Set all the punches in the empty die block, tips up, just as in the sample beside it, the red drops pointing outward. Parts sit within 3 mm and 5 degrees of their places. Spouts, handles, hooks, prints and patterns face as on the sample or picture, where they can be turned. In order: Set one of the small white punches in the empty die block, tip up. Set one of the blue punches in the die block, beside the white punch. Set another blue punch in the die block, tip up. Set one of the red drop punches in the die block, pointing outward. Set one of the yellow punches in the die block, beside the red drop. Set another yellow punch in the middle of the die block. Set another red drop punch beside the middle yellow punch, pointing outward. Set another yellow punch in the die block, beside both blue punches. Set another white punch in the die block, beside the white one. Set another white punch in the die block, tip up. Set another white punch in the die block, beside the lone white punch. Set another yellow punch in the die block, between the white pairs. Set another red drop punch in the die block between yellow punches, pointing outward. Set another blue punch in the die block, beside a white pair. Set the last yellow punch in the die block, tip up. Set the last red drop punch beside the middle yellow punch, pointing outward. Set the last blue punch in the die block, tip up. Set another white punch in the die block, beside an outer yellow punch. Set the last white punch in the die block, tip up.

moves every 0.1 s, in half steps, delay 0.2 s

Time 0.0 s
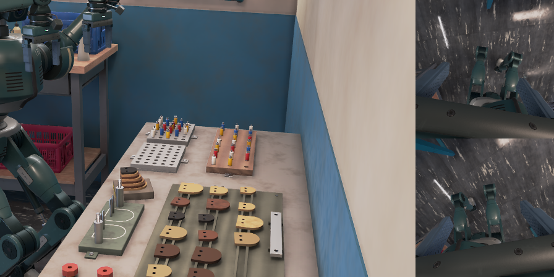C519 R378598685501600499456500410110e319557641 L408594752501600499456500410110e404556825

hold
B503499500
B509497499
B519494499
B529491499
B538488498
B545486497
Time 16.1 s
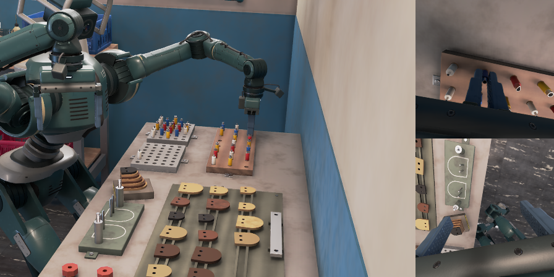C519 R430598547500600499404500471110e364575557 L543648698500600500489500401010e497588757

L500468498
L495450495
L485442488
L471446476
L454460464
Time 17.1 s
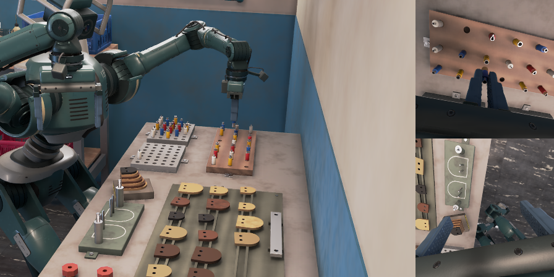C519 R430598547500600499404500471110e364575557 L526632686501600500489500401010e494579754

L417500437e501476460
L417500437e502476454
L417500437e500476450
L417500435e497474443
L419500436e494474437
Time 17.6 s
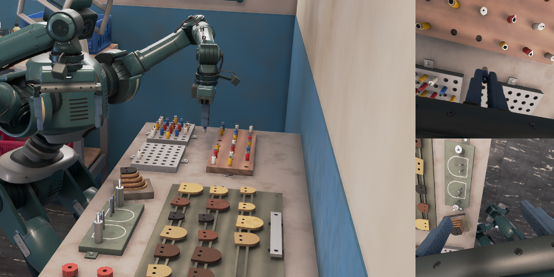C519 R430598547500600499404500471110e364575557 L503632668500600500490500400010e494572744

L419500438e492474433
L417500437e488476430
L419500438e485478426
L421500438e481480425
L432506445
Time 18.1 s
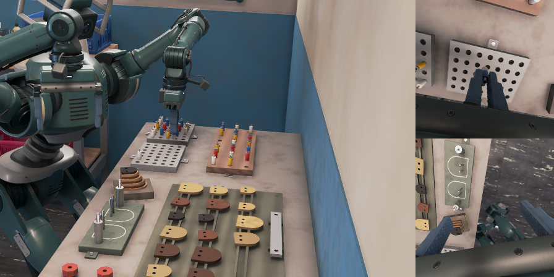C519 R430598547500600499404500471110e364575557 L478632650500600500490500401010e491564722

L447516459
L465532474
L480544485
L491542495
L498532498
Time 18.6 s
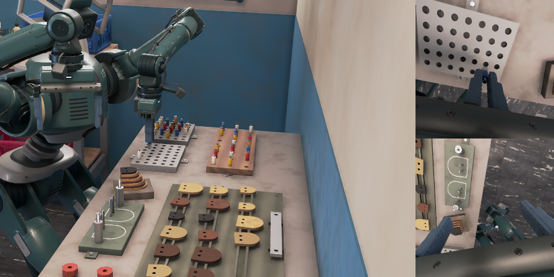C519 R430598547500600499404500471110e364575557 L465639640500600500490500401010e488564708

L502518500
hold
hold
hold
L500500500
L500502500
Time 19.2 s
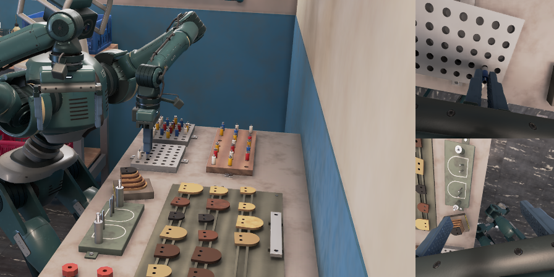C519 R430598547500600499404500471110e364575557 L464643640500600500490500401010e489565706

L500506502
L500508502
L500508500
L500508500
L500510500
L500510500
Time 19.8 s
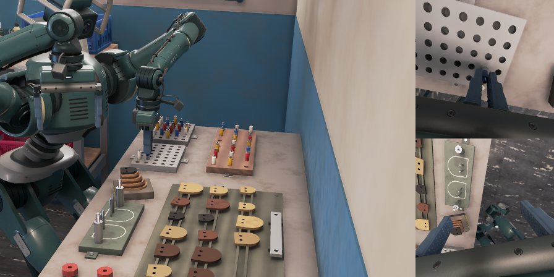C519 R430598546500600499404500471110e364575557 L464645640500600500490500401010e489566706

L500508500e495496495
L500508500e495496495
L500506500e498500498
hold
hold
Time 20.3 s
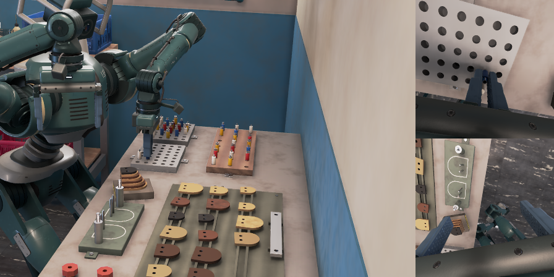C519 R430598546500600499404500471110e364575557 L464647640500600500490500401010e489566705

hold
L500500500500500500514
hold
hold
hold
L500488500
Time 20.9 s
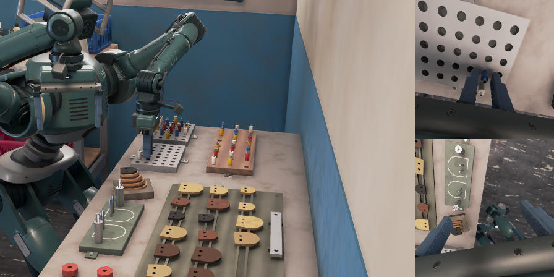C519 R430598547500600499404500471110e364575557 L464648640500600500490500401024e489566705

L500470500
L504456500
L514454504
L531462508
L555476515
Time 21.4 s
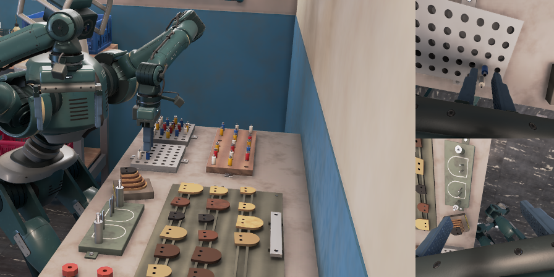C519 R430598547500600499404500471110e364575557 L465641640500600500490500401024e488565707

L576488521
L590496525e519516543
L595500528e517516540
L597502528
L599502528
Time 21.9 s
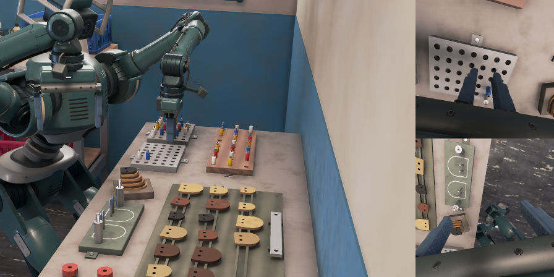C519 R430598547500600499404500471110e364575557 L483636645500600500490500401024e492567717

L600502526
L598500526
L597500528e510518515
L597500528e509516509
L598500526e510520503
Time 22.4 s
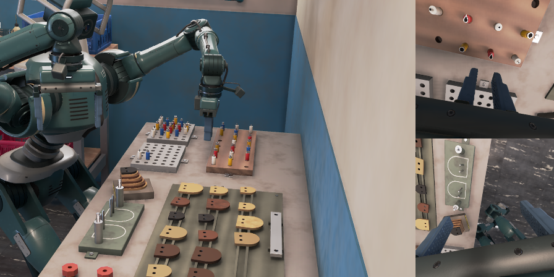C519 R430598547500600499404500471110e364575557 L510636652499600500490500400024e497573725

L594504526e510522497
L582506524500500498500e509520493
L564510518e507516493
L543512511
L524510505
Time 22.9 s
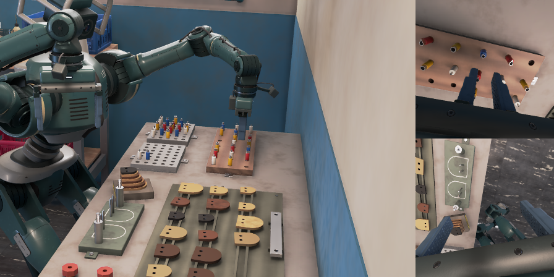C519 R430598547500600499404500471110e364575557 L535637659499600500490500400024e500579725

hold
hold
hold
L498516500
L498532500
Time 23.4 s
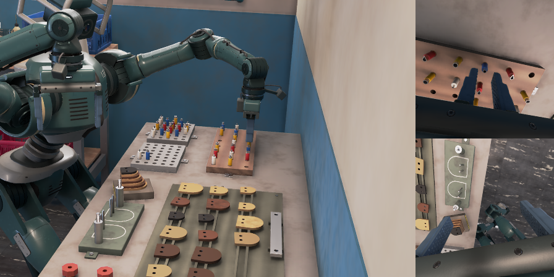C519 R430598547500600499404500471110e364575557 L539639660500600500490500400024e501581724

L498538500
L498532500
L500522500
L500512500
hold
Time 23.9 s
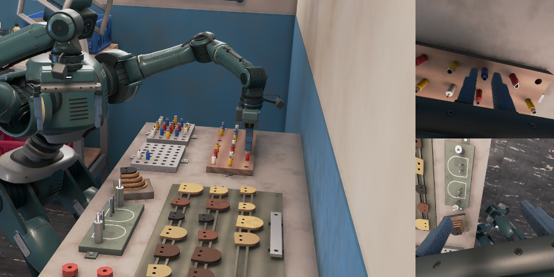C519 R430598547500600499404500471110e364575557 L538646660500600500490500400024e502584724

hold
L500500500500500500483
hold
hold
hold
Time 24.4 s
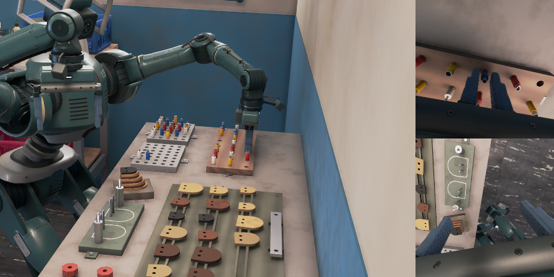C519 R430598547500600499404500471110e364575557 L539647660500600500490500400014e502584724

L500498500
L500484500
L498468500
L492452497
L485442494e488470499
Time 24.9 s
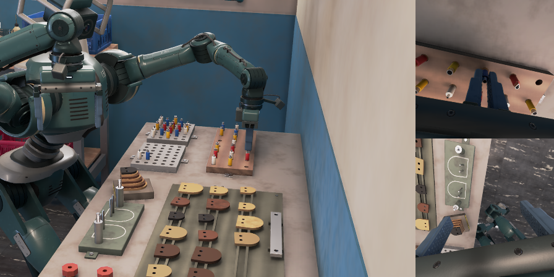C519 R430598547500600499404500471110e364575557 L539645660500600500490500400010e502584724

L465446486e484466500
L442458479e483468504
L421478472e486474502
L405492466e488476499
L398500463e487476492
